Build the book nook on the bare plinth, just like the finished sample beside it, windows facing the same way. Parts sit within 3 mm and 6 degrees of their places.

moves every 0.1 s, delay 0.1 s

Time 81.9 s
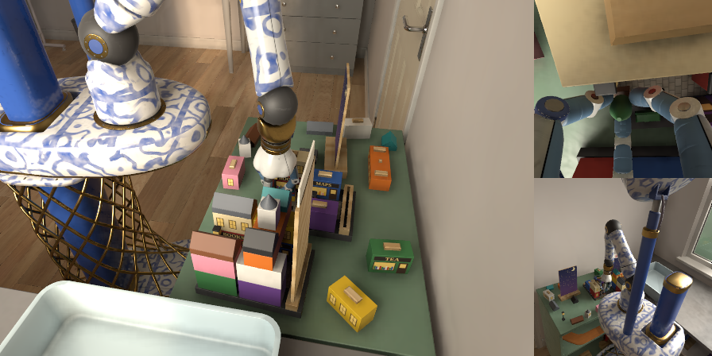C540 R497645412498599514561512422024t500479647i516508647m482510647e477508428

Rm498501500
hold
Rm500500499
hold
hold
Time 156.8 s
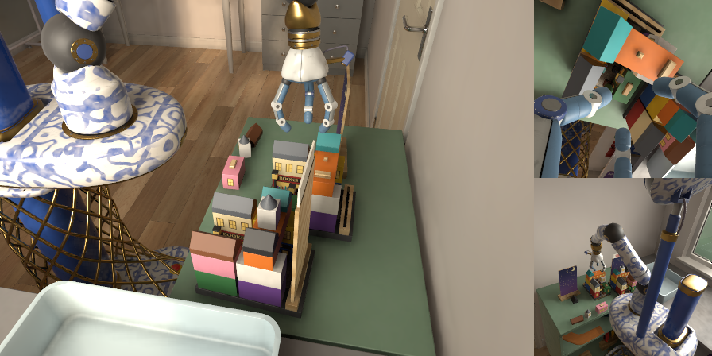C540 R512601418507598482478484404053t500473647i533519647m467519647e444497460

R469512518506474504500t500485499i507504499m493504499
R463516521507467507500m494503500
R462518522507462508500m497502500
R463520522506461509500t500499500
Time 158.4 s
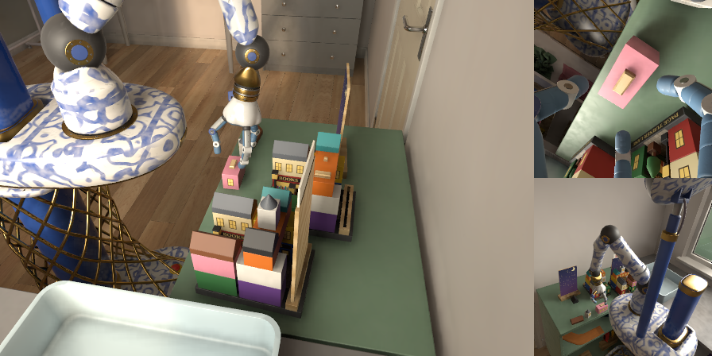C540 R474638442481597486597517481076t500454646i539523646m460523647e453504460

hold
hold
R501509499
R501520499
R500527499
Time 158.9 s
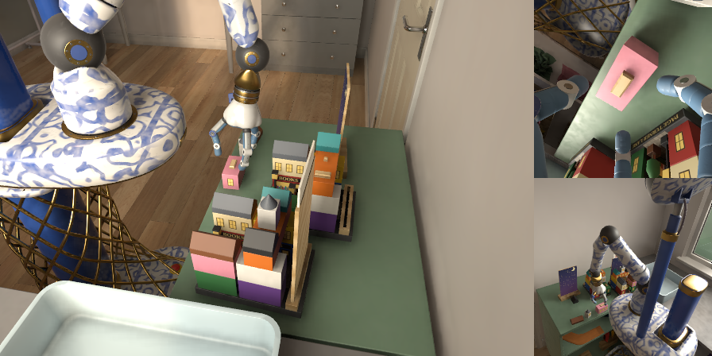C540 R474644442480597486597517481076t500454646i539523646m460523647e456506460

R499527500
R500520500501500500500
R500511500
hold
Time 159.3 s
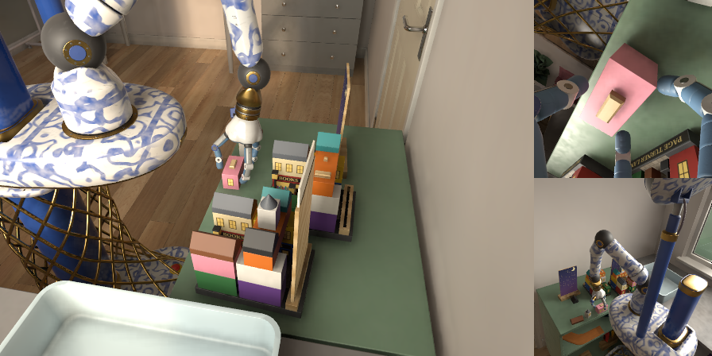C540 R474651441480597486597517481076t500454646i539523646m460523647e462513460

hold
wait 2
Rt500508500i491495500m509495500
hold
Ri491495500m509495500
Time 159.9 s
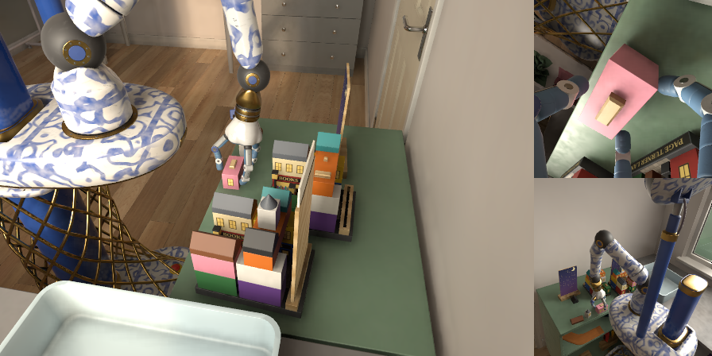C540 R474651442480597487597517481063t500460646i534520647m466520647e462513460

Ri494496500m508495500
Rt500503500i495497500
Rt500504500i494496500m507495499
Rt500506500i493495500m508494499
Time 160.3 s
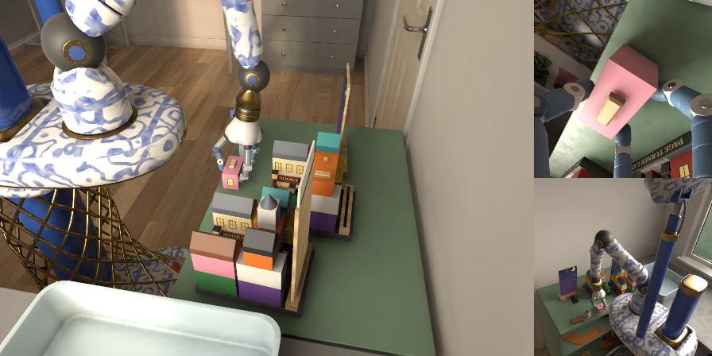C540 R474651442480597487597517481053t500461647i528517647m473516647e462513460

Rt500508499i494494499m508494498
Rt500509499m506494498
Rt500511498i499495498m503495498
Rt500512497i502495498m500495498
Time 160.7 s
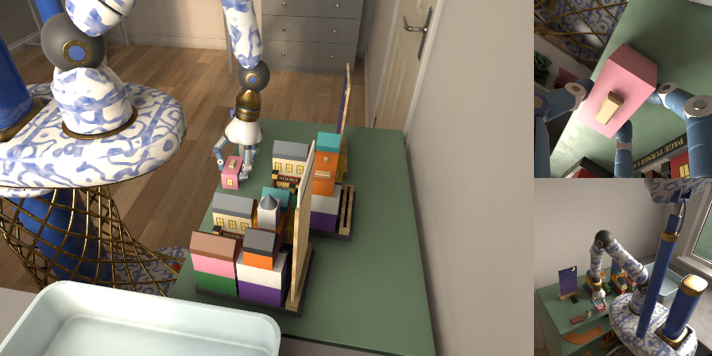C540 R474651442480597486597517481049t500462647i526516646m477516646e462513460

hold
R500499500
R500494500
R499487499500501500500
R498476492500506500500e486482496
R497467484500513500500e481476489
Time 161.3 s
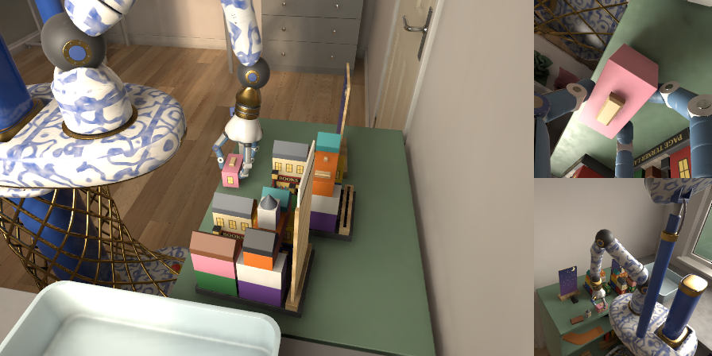C540 R474646440480597487596517478049t500462647i526516646m477516646e459509459

R498462475500522500500
R500462467500529501500
R503465463500533501500
R508469462499535501500
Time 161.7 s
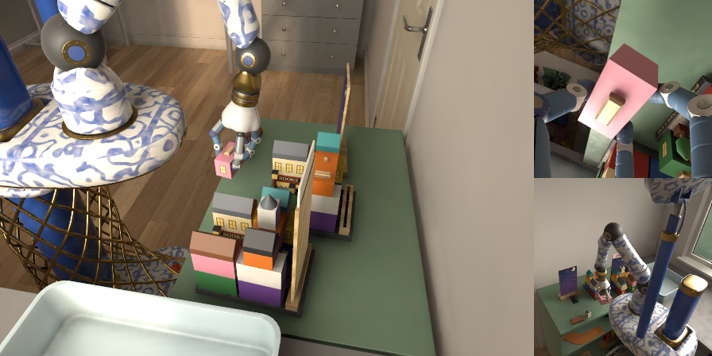C540 R473630428477597496580517442049t500462647i526516646m477516646e451499449

R513473463499536501500
R518476465499537500500
R522479467500537500500
R525482469500537500500
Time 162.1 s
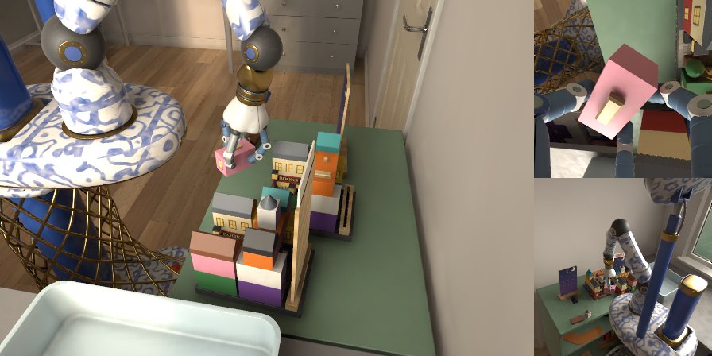C540 R479620414477597507544517412049t500462647i526516646m477516646e452497441

R530486472499536501500
R533490475499535501500
R533497480500531500500
R529503484500525499500
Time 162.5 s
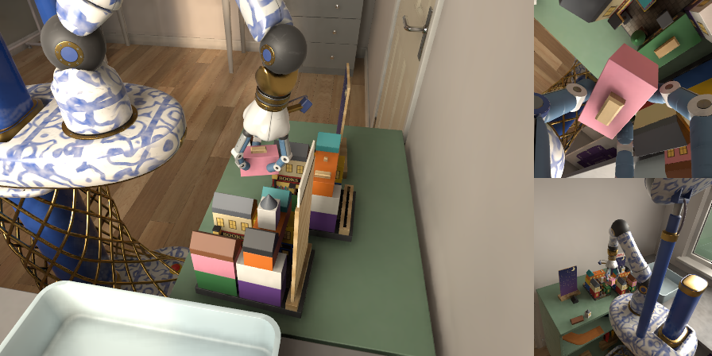C540 R492615403483597517494517402049t500462647i526516646m477516646e459503436

R520507491500516499500e515514497
R510508497500507499500
R504506500
hold
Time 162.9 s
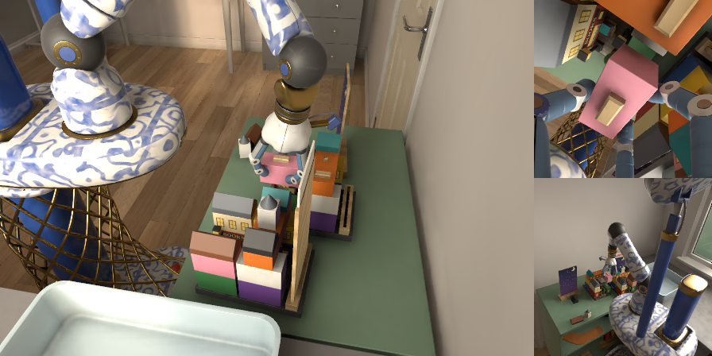C540 R499618400487597521474517405049t500462647i526516646m477516646e464508435

hold
hold
R499509500499501500500
R499518500
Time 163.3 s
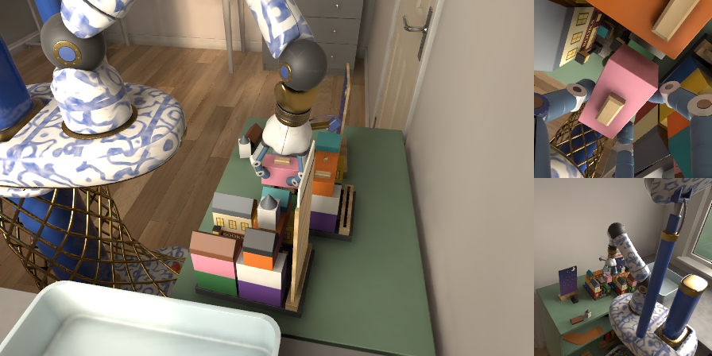C540 R499619399488597520474517405049t500462647i526516646m477516646e464508435

R500525501
R500527500
R499521499
R499512500
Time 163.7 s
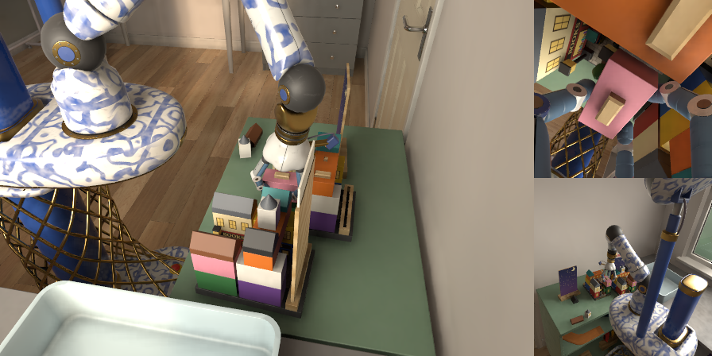C540 R499630400487597520473516405049t500462647i526516646m477516646e469514434

R500507500
R500505500
R500503500
hold
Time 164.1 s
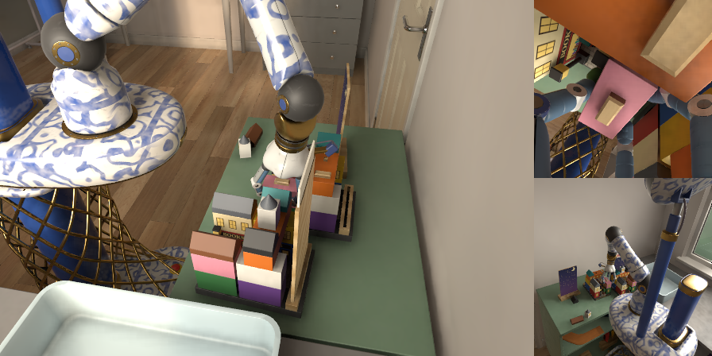C540 R499632400488597520473516405049t500462647i526517646m477516646e470515433

hold
Rt500500499i501500501m498499501
Rt500500501i499500500m500500501
Rt500499500i501500500m499500500
Ri502500500m499501500
Rt500499500i503501500m498501500
Rt500498500i503501500m497502500
Rt500492499i510505500m488506500
Rt500491499i511505500m486506500
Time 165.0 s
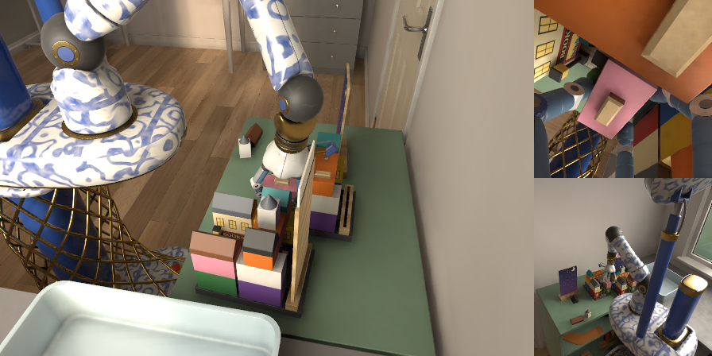C540 R499632400488597520473516405060t500457647i531519646m472519646e470515433

Rt500495499m488504500
Rt500501500i505502500
Rt500502500
hold
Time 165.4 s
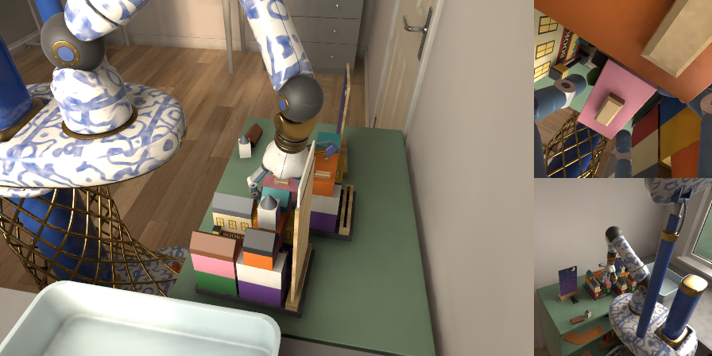C540 R499632400488597520473516405076t500453646i540523646m460523646e470515433

hold
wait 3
R500494500t500505500i496498500m504497500
R500487501
R499478502499500500500t500505500i496498500m504497500
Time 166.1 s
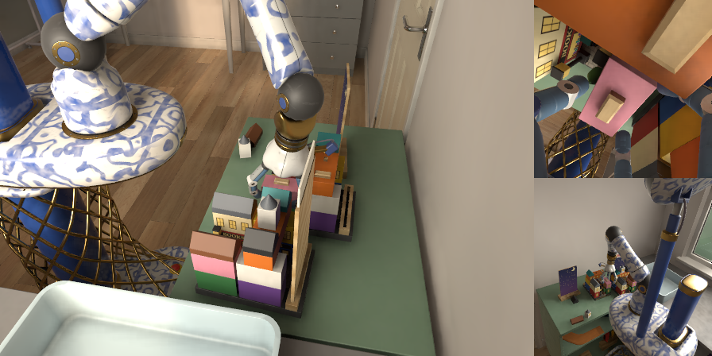C540 R499629400488597520473516405069t500457646i537521646m463521646e469513434

R496473506t500501500i499499500m501500500
R488474516499500500500t500505499i493496499m507496499
R480479529498500499500t500502500i498499500m502499500
R475486540497500499500t500505499i494496499m506496499
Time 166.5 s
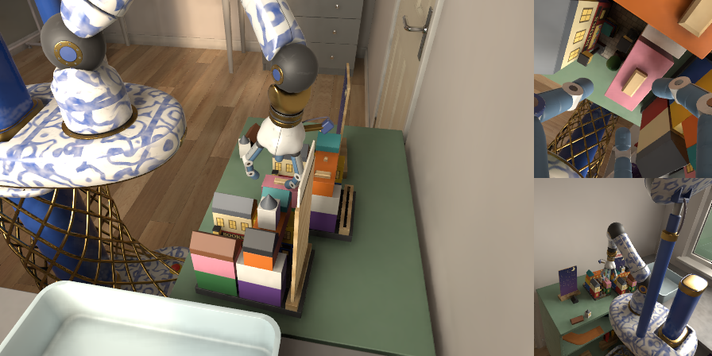C540 R494619406489598518473514405060t500461646i533519646m467519646e459503440

R474492547497501499500t500500501i501500501m499501501
R476498551497501498500e468482527
R478501553497501498500
R481504554497501499500i501501500m499501500
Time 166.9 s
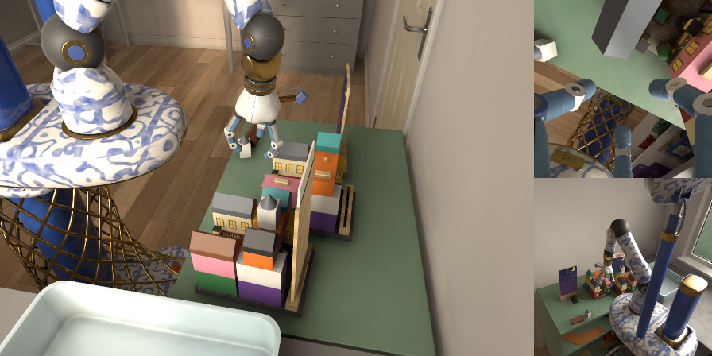C540 R484618431493599512472510404061t500461647i533519647m467519647e445495451

R484507554497501499500
R488509554497501498500
R490511555497501498500
R493513555497501498500
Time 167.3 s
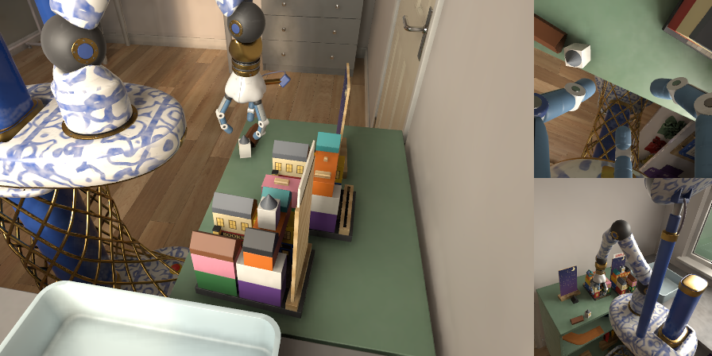C540 R479622454495600507471505404062t500461647i534519647m467520647e437493462

R496515555497501498500
R499517554497501498500
R501520553497501498500
R505524551498501498500
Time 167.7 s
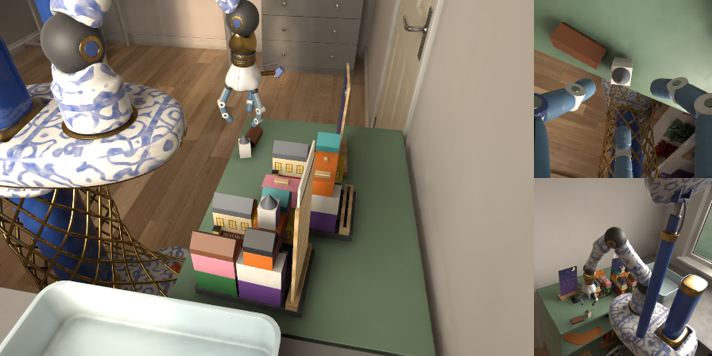C540 R480629475498600502470501405062t500461647i534519647m467520647e434500477

R507528547498501498500e499530537
R508530538e503531532
R507530528499500499500e507528524
R505524515e509520514
